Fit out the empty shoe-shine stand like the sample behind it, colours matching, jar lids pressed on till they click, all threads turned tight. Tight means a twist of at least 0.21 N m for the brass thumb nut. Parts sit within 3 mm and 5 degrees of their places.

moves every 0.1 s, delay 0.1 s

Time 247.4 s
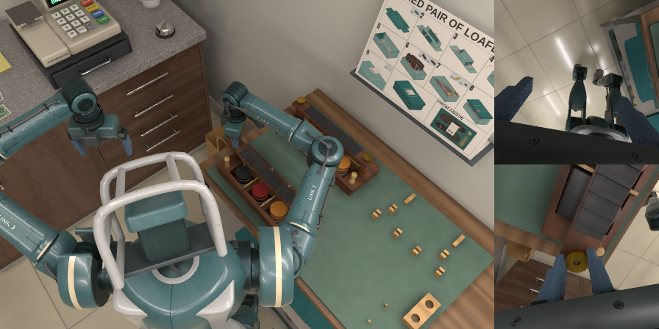C557 R494775453500600500456500410027e554726407 L410729412501600500600499502110e354687365

R499503503500555501500
R499503503500554501500
R499503503500555500500
R499503503500555501500e500497500
R499503503500555501500
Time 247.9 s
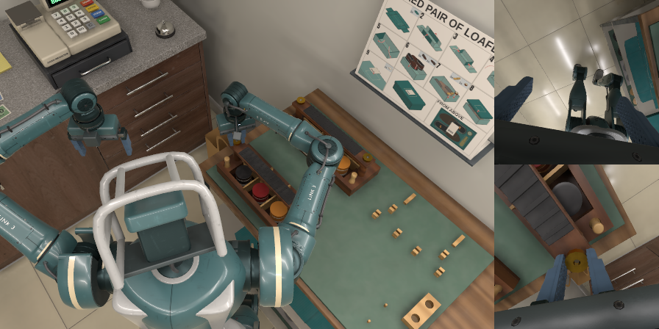C557 R494775453500600500402500481027e553726407 L410729412501600500600499502110e354687365

R500503503500555500500
R500503503500555500500
R500503503500555500500
R500503503500554500500
R500503503500555500500
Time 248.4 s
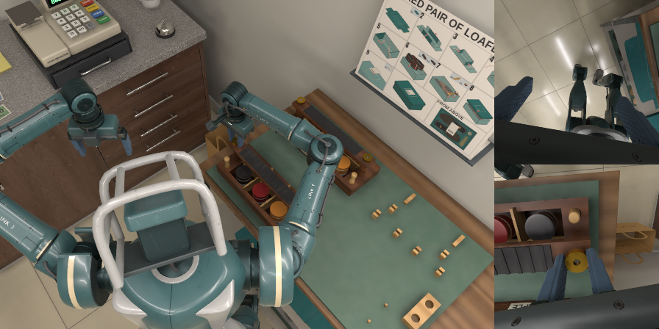C557 R493775453500600500434500575027e553725407 L410729412501600500600499502110e353687365

R501503503500555500500
R501503503501547500511
R501503502501509500500
R501503502500468500500
R500501500500448500500e500500500
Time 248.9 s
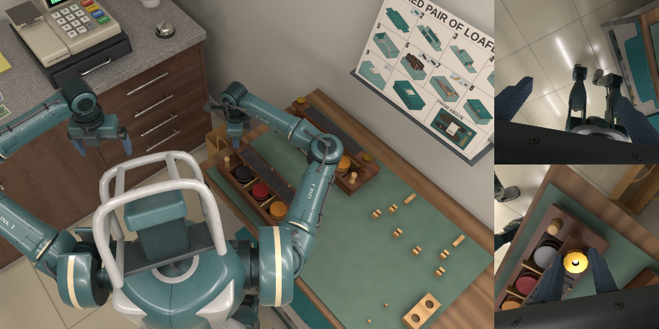C557 R494776454499600500493500600038e553725407 L410729412501600500600499502110e353687365

R500500500500445500500
R500499500500445500500
R500500500500445500500
R500500500501445500500
R500500500501444500500
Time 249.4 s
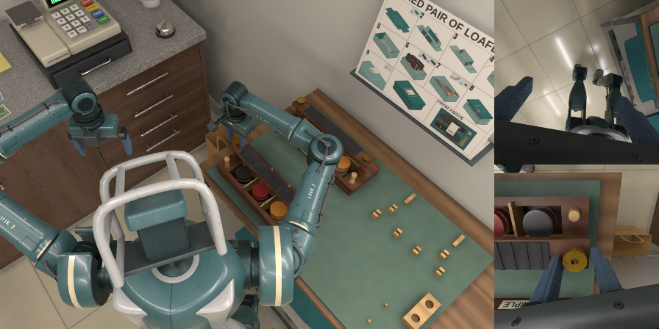C557 R494776454499600500411499545038e553726407 L410729412501600500600499502110e353687365

R500500500500444500500
R500500500500445499500
R500500500500445500500
R500500499500445500500
R500500500500445500500
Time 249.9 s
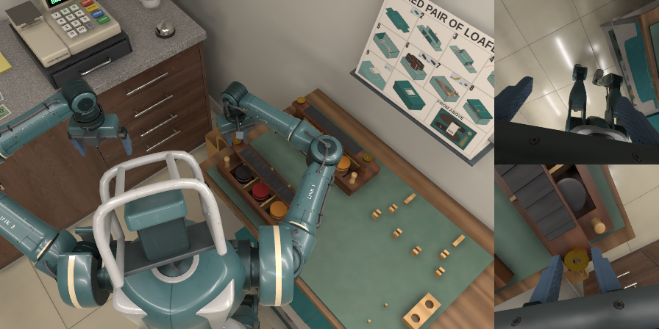C557 R494775454499600500411499454038e553727408 L410729412501600500600499502110e353687365

R500500500500445500500
R500500500500445500500
R500500500500445500500e501498499
R500500500500445500500
R500500500500445500500
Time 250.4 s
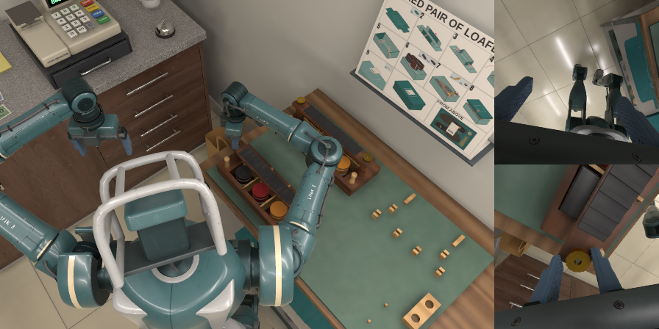C557 R494775453499600500496500400038e553727408 L410729412501600500600499502110e353687365

R500500500500444500500
R500500500500444500500
R500500500500445500500
R500500500500445500500
R500500500500445500500
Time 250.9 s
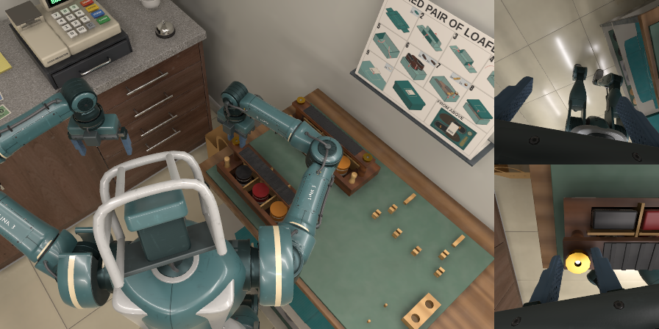C557 R494775453499600500585501447038e553728408 L410729412501600500600499502110e354687365

R500500500500445500462
R500500500501445500500
R499500500501449500500
R500500500500468500500
hold
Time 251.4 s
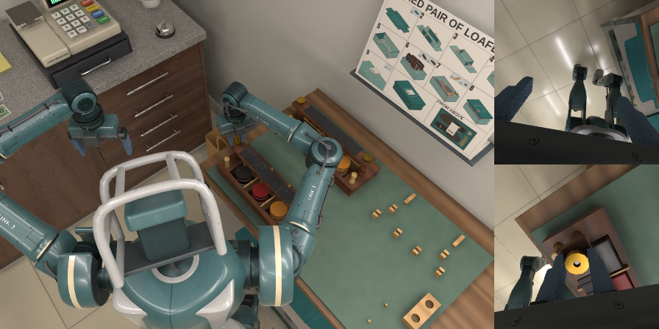C557 R493775453499600500590501544029e553729408 L410729412501600500600499502110e354687365

hold
hold
R501500500500523500500
R501500500500546500500e500496500
R500500500500554500500
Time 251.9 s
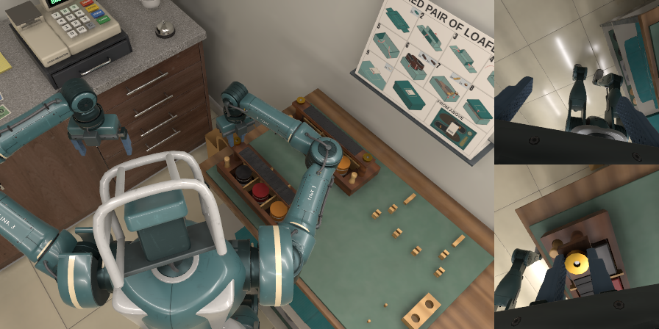C557 R493775453499600500591501541028e553729408 L410729412501600500600499502110e354687365

R500500500500555500500
R500500500499556500500
R499500500499553500500
R499500500500539500500
R499500500501525500500
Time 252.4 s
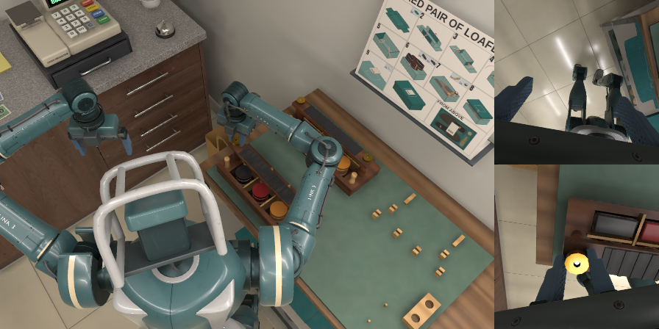C557 R494775453500600500578500437028e553728408 L410729412501600500600499502110e354687365

R498500500501520500500
R498500501500519501500
R498500501500518501500
R498500501500520500500
R498500501500533500500
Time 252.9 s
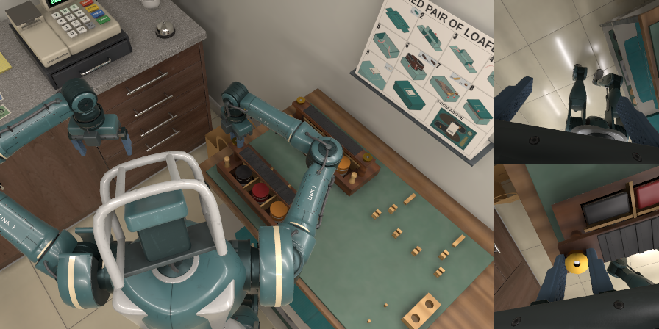C557 R494775453500600500552500414027e553728408 L410729412501600500600499502110e354687365

R498500501501547501500
R498500502501554501500e500496500
R498500502500555500500
R498500502501555500500
R498500503501555500500
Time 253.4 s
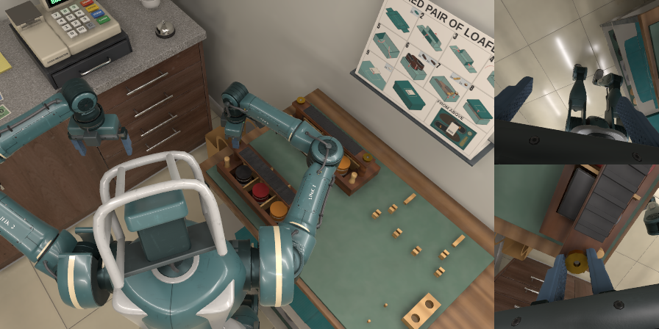C557 R494775453500600499470499405027e553727408 L411729412501600500600499502110e353687365

R498500503501555501500
R498500503501555500500
R499500503501555500500
R499500504501556500500
R499500504501556500500e500494499
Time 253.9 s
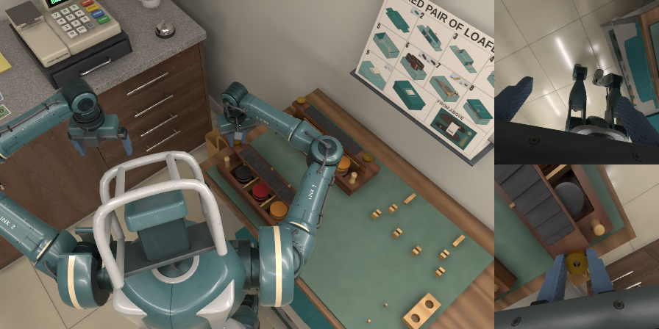C557 R494776453500600499401499488027e553726408 L410729412501600500600499502110e353687365

R499500504501555500500
R500500504501555500500
R500500504501556500500
R500500503501556499500
R501500503501555499500
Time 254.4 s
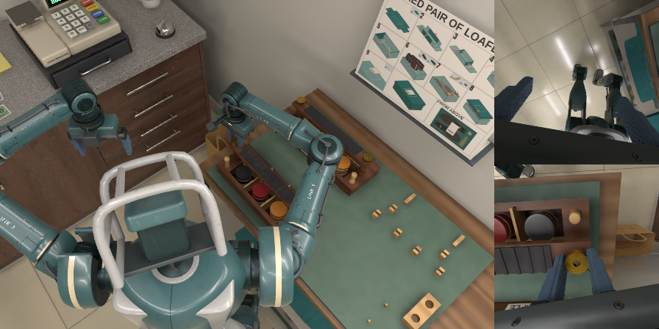C557 R493776453499600499440500580027e553725407 L410729412501600500600499502110e353687365

R501500503501555500500
R501500503501548500511
R501500502500509500500
R501500502500467500500
R500500500501448500500
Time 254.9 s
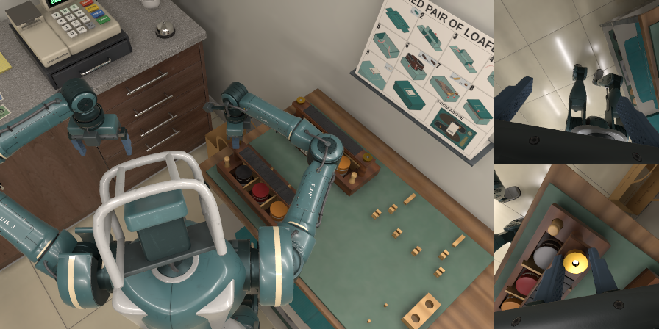C557 R494776453499600499492500600038e553725407 L410729412501600500600499502110e354687365

R500500500501445500500
R500500500500445499500
R500500500500445499500
R500500500500445500500
R500500500500445500500
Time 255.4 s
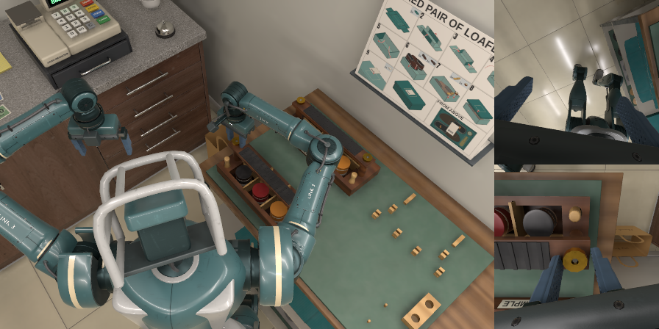C557 R494776454500600500415500553038e553726408 L410729412501600500600499502110e354687365

R500500500500444500500
R500500500500445500500e500499500
R500500500500445500500
R500500500500445500500
R500501500500445500500
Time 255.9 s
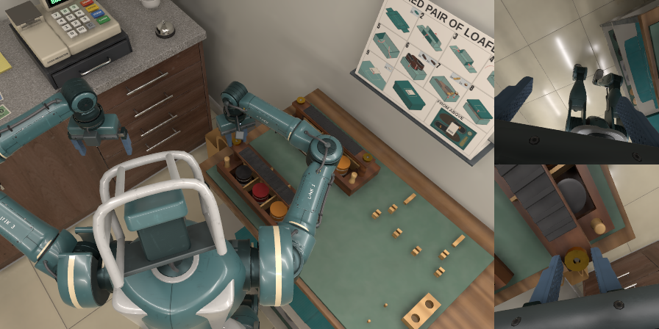C557 R494775454500600500417500444038e553726408 L410729412501600500600499502110e353687365

R500500500500444500500
R500500500500444500500
R500500500500445500500
R500500500500445500500
R500500500500445500500
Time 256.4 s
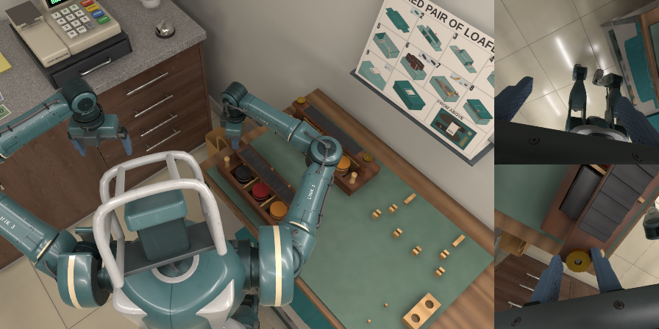C557 R494776454500600500497500400038e553727408 L410729412501600500600499502110e353687365

R500500500500445500500
R500500500500445500500
R500500500500445500500
R500500500500445500500
R500500500500445500500
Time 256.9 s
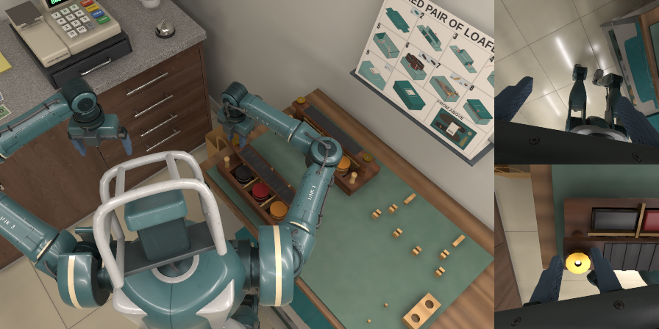C557 R494776454499600500585501447038e553728408 L410729412501600500600499502110e353687365

R500500500500445500462e500498500
R500500500500445500500
R500500500500449500500
R500500500500468500500
R500500500500489500500
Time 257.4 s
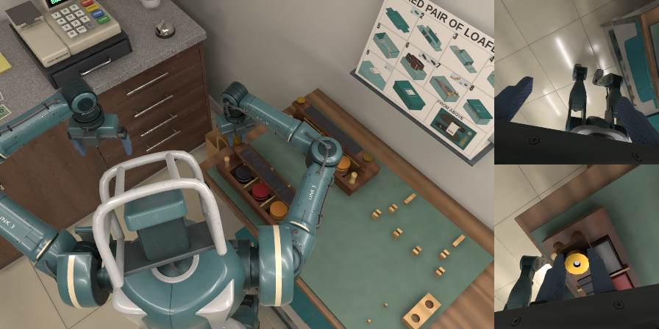C557 R493776453499600500587501550029e553728408 L410729412501600500600499502110e353687365

hold
hold
R501500500500523500500
R501500500500546500500
R500500500500554500500
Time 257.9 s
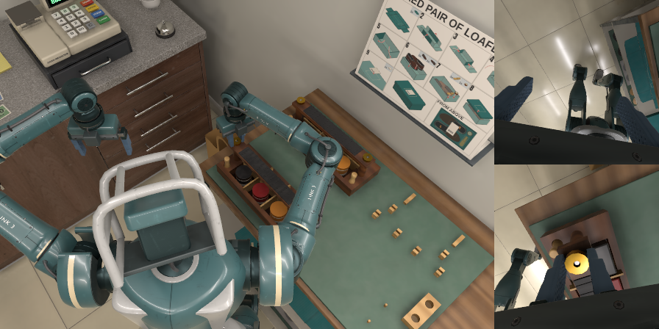C557 R493776453499600500595501532029e553728408 L410729412501600500600499502110e353687365

R500500500500555500500
R500500500500556500500
R499500500500555500500
R499500500500555500500e499495500
R499500500500555500500
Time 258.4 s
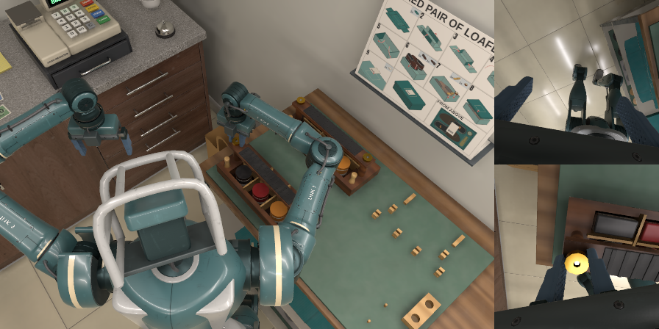C557 R494776453500600500582500442029e553728408 L410729412501600500600499502110e353687365

R498500501500555500500
R498500501500555501500
R498500501500555501500
R498500502500555501500
R499500502501556500500
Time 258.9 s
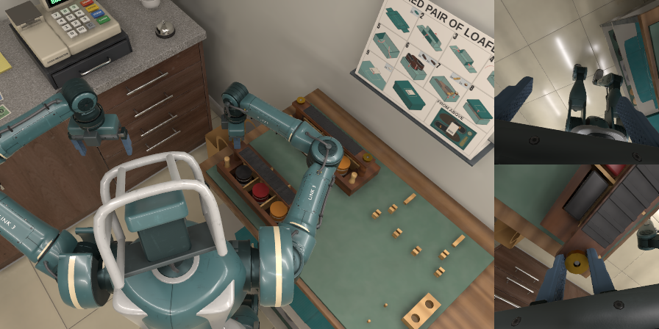C557 R494776453499600499481499402028e553727407 L410729412501600500600499502110e354687365

R499500502501556500500
R499500502500555500500
R499500502501555500500
R499500503501556500500
R499500503500556500500e499495500
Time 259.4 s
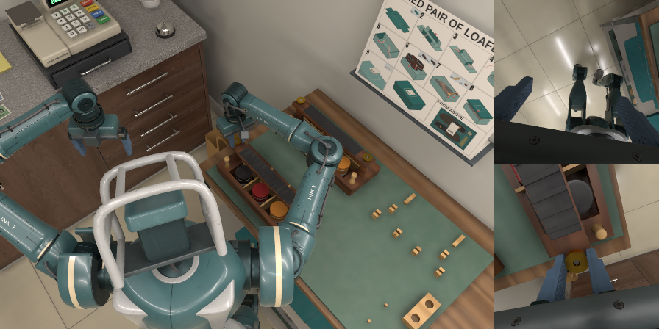C557 R494776453499600500409499458027e553727407 L410729412501600500600499502110e354687365

R499500503501555500500
R500500503501555500500
R500500503501555500500
R500500503501556500500
R500500503500556500500
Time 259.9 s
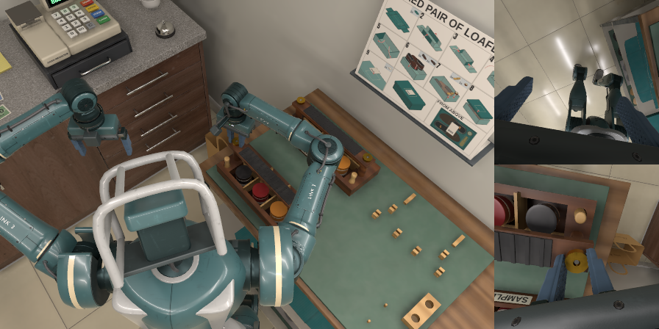C557 R494776453499600500424500566027e554725407 L410729412501600500600499502110e353687365

R500500503500555500500
R500500502500555500500
R500500502500548500511
R500500502500509500500
R500500502500468500500
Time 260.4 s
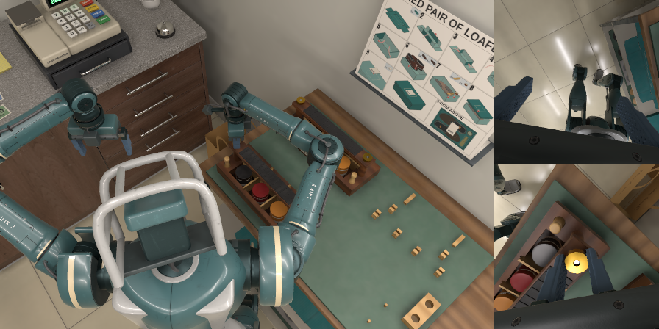C557 R494776453499600500504500600028e554725407 L410729412501600500600499502110e353687365

R500501500500449499500
R500501500500445499500
R500500500500444500500
R500500500500444500500e501498499
R500500500500445500500
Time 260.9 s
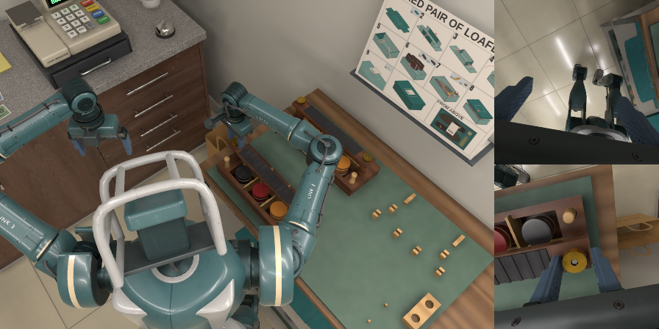C557 R494776454499600500421500561038e553725408 L410729412501600500600499502110e353687365

R500500500500445500500
R500500500500445500500
R500500500500445500500
R500500500500445500500
R500500500500445500500
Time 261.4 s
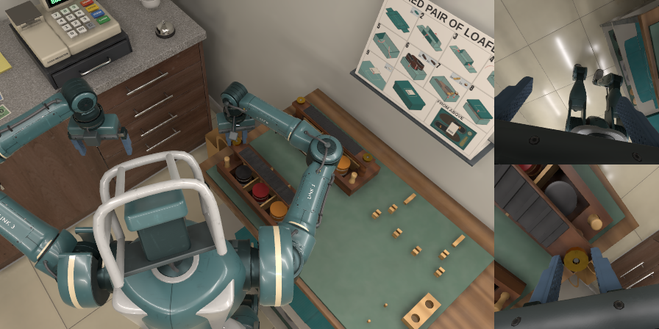C557 R494776454500600500404500472038e553726408 L410729412501600500600499502110e354687365

R500500500500445500500
R500500500500445500500
R500500500500444500500
R500500500500444500500
R500500500500445500500
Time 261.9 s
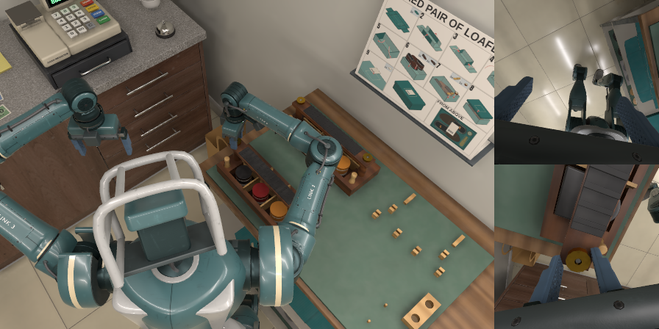C557 R494776454500600500486500401038e553728408 L410729412501600500600499502110e354687365

R500500500500445500500
R500500500500445500500
R500500500500445500500
R500500500500445500500
R500500500500445500500e500498500
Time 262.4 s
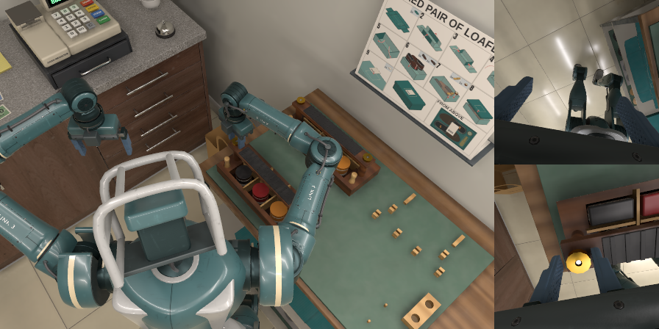C557 R494776454500600500579501438038e553729408 L410729412501600500600499502110e354687365

R500500500500445500500
R500500500500445500462
R500501500500445500500
R500500500500448500500
R500500500500468500500
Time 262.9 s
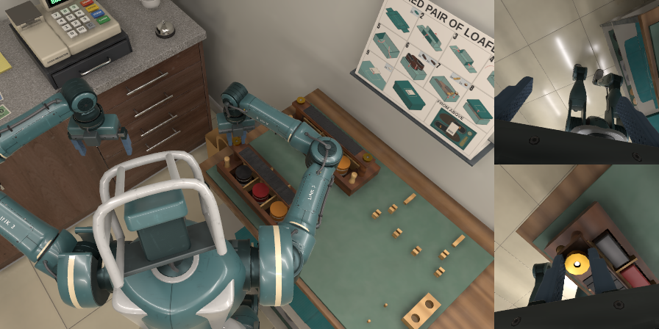C557 R493776454499600500593501537029e553729408 L410729412501600500600499502110e353687365

R501500500500489500500
hold
hold
hold
hold
R501500500500524500500
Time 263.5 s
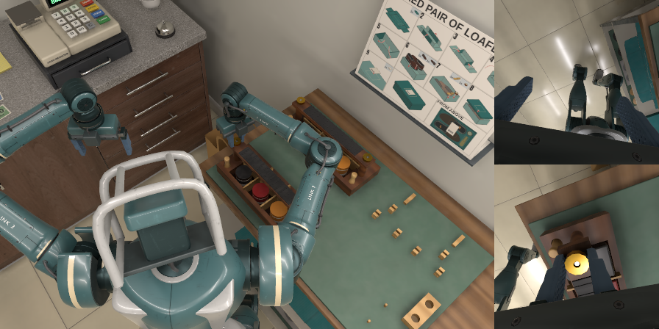C557 R493776453499600500584501554029e553729408 L410729412501600500600499502110e353687365

R501500500500547500500
R500500500500554500500
R500500500500555500500
R500500500500555500500
R499500500500555500500e501496499
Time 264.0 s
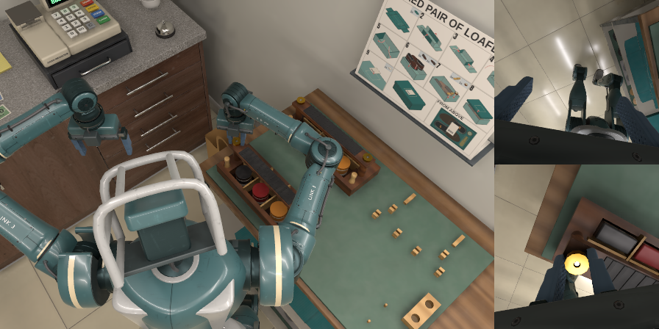C557 R494776454499600500592501461029e553729408 L410729412501600500600499502110e353687365

R499500500500555500500
R499500500500555500500
R498500500500556500500
R498500501500556501500
R498500501500555501500
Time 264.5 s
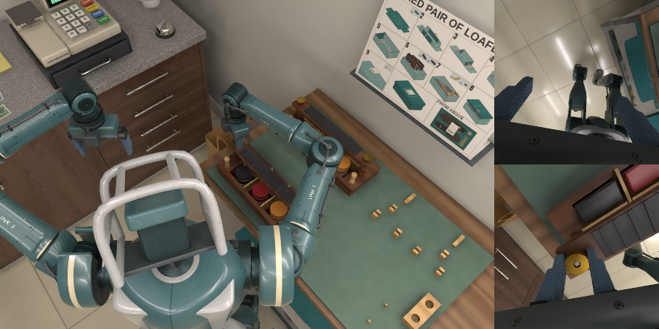C557 R494776453500600500522500402029e554728408 L411729412501600500600499502110e353687365

R498500502500555501500
R498500502500555500500
R498500503500555500500e497495501
R498500503501555500500
R500500502501555500500
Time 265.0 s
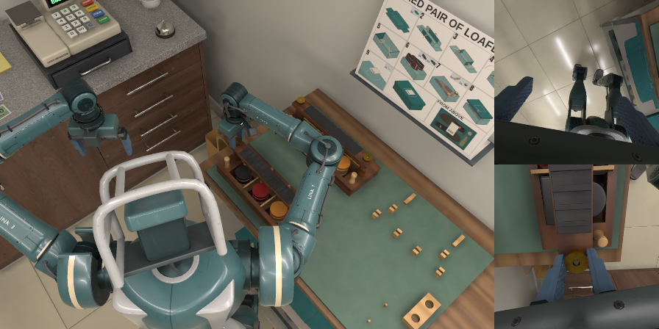C557 R494776453500600499420499440027e553726408 L410729412501600500600499502110e353687365

R500500502501556500500
R500500502501556500500
R500500502501555500500
R500500502501555500500
R499500502501556500500
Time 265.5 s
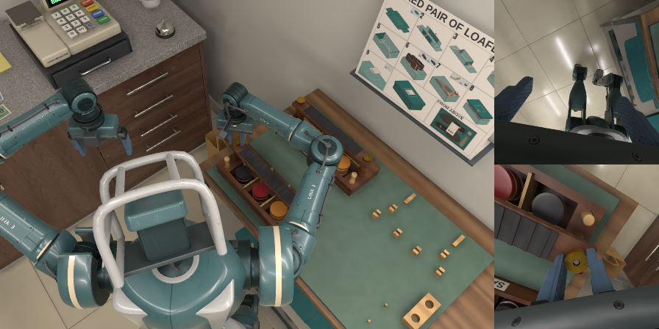C557 R494776453499600499408499539027e554726407 L410729412501600500600499502110e353687365

R499500502501555500500
R499500502500555500500
R499500502500555500500e499496500
R499500502500556500500
R499500502500548500511
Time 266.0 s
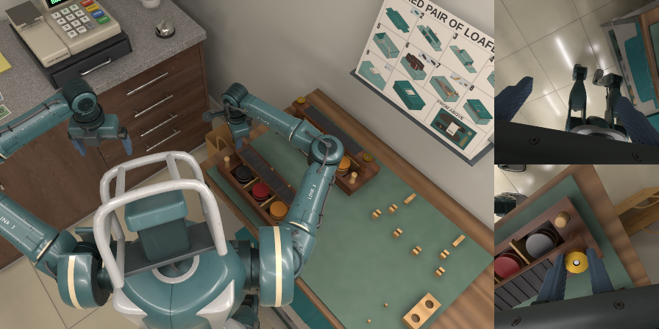C557 R494776453499600500488500599027e554725407 L410729412501600500600499502110e353687365

R499500502500509500500
R500500502500467499500
R500500500500448499500
R500500499500445500500
R500500500500445500500
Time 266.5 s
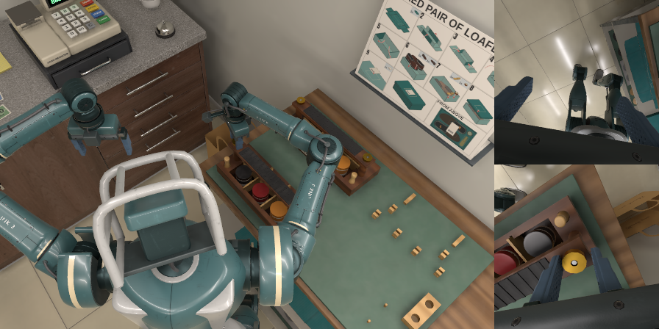C557 R493776454499600500453500588038e553725408 L410729412501600500600499502110e353687365

R501501500500445500500
R500500500500445500500
R500500500500445500500
R500500500500445500500
R500500500501445500500
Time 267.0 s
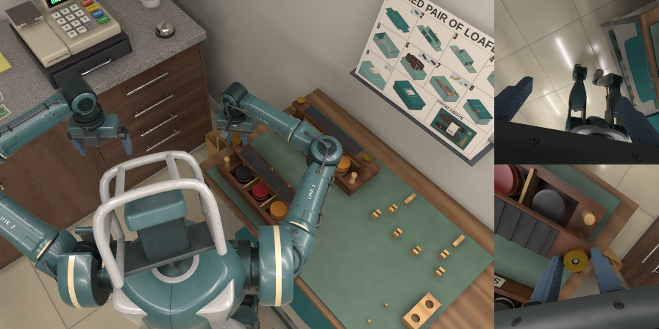C557 R494776454499600500400499504038e553727408 L410729412501600500600499502110e353687365

R500500500501445500500e500497500
R500500500500445500500
R500500500500445500500
R500500500500444500500
R500500500500444500500
